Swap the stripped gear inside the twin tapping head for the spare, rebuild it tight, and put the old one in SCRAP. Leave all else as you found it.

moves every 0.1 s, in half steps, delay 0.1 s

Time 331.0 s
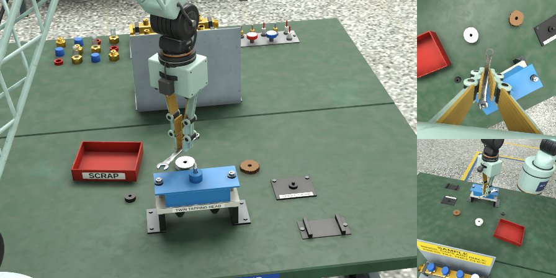C534 R478730603501600501585500447012e436555538

R586466516499494502500
R600490519500494500500
R601504517501492498500
R599516516501492496500
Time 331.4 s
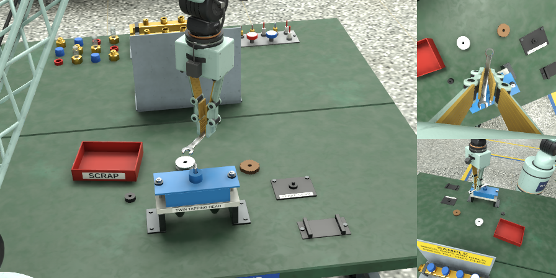C534 R497724606498600500587502451012e447560538

R592528516500494496500
R576544514501494496500
R557556509501494496500
R528552504502496494500
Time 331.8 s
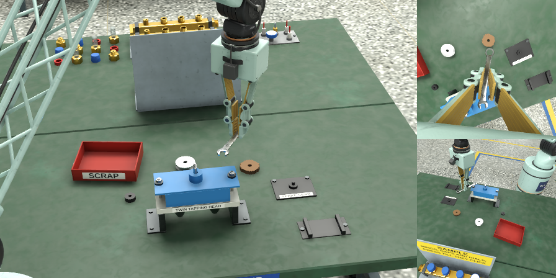C534 R515731609498600499590502456012e459570543

R508540501
R498522499
hold
hold
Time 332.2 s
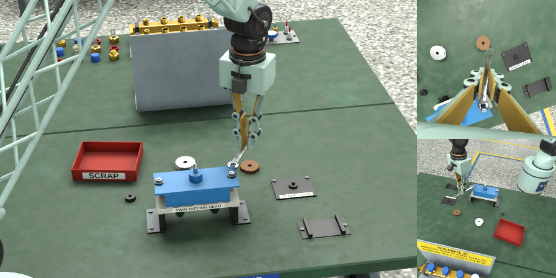C534 R517738610500600500590500457012e460572545

R500500500
R501502498
R508506490499508502500
R513508483500514500500
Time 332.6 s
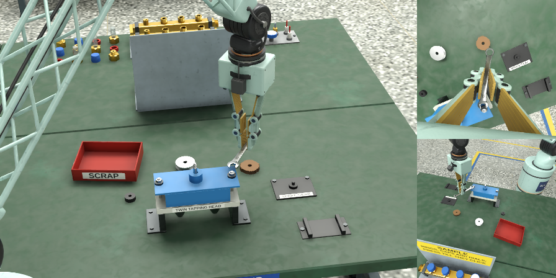C534 R517738609500600500590500457012e461573545

R509508482500510500500
R501502485
R497500492
R494500493
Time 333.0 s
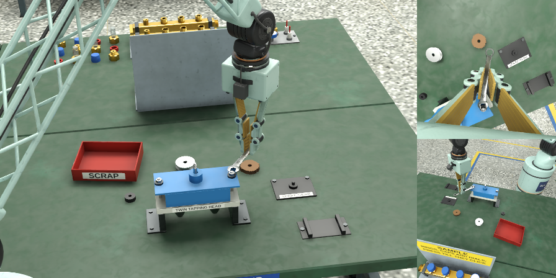C534 R519740606500600502587501450012e462572543

R495500490
R495500485
R493500478
R492502476
